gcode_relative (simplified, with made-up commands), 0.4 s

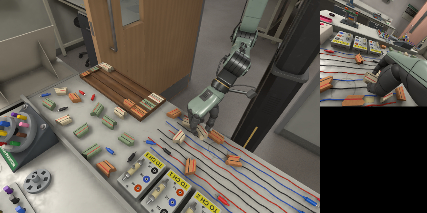R 88 387 66, -14 11 -98, 61 79 0, 15, tips 20 32 148, 20 80 150, 8 52 80, -13 49 71. Base. Camera 26 851 637, 32 -62 -72, -87 -49 3

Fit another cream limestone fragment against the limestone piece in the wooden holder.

G91 G1 X60.4 Y-18.4 Z11.8 A0.1 B-0.1 C-17.0 S0.8
M100 (middle) 0.1 1.1 -3.3
M100 (ring) 0.0 1.6 -3.9
